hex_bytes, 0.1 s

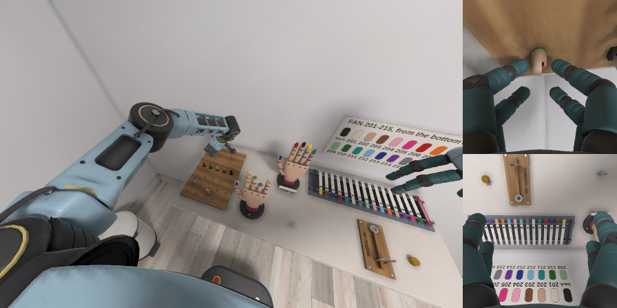R 430 300 159, 0 100 0, -94 0 33, 112, tips 19 -66 131, 19 66 131, -19 66 131, -19 -66 131. L -98 572 536, -42 87 27, -54 0 -84, 23, tips 18 20 131, 19 -20 131, -19 -20 131, -19 20 131. Base. Camera 617, 0 75 66, 100 0 0

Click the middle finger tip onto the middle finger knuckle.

80080080080080080000080080080080080080080080080080080080080280180E800800800CBD800800800800800800800800800800800800800800800
